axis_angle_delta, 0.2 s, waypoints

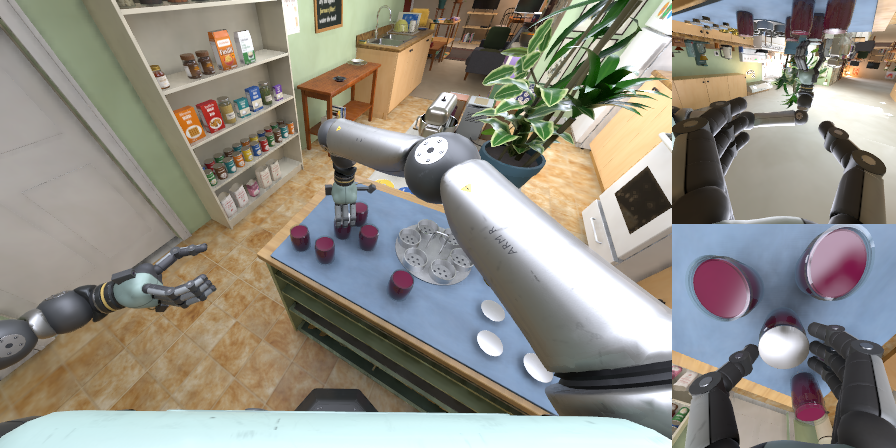R 665 -17 992, -2 -1 -100, -99 -10 2, 58, tips 0 -39 145, 23 35 146, 0 37 146, -23 36 146. L 391 302 1113, 44 -90 -1, 90 44 0, 83, tips 0 51 145, 23 -50 147, 0 -50 147, -23 -50 147. Base. Camera 133 5 1541, 67 0 -74, 1 -100 0

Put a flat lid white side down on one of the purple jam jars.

right position: 0.0 0.0 -0.1; rotation: 0.40 0.82 -0.41 0.3; gripper: 6.0; thumb: 0.0 -0.1 0.0; index: 0.0 0.1 0.0; middle: 0.0 0.1 0.0; ring: 0.0 0.0 0.0
left position: 0.1 -0.1 0.0; rotation: 0.97 0.23 -0.09 0.1; gripper: 8.4; thumb: 0.0 0.0 0.0; index: 0.0 -0.1 0.0; middle: 0.0 -0.1 0.0; ring: 0.0 -0.1 0.0
base: 0.0 0.0 0.0
